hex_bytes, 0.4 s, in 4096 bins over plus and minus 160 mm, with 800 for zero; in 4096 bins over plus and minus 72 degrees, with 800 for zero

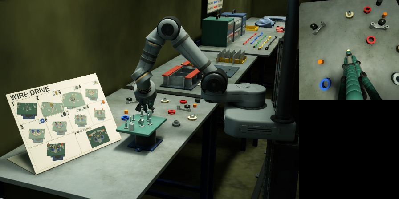R 2 666 1914, 11 75 66, 91 -34 23, 15. Base. Camera 699, 0 31 95, 100 -1 0

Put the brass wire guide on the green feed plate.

87085778F8DA7398B6F00800800800
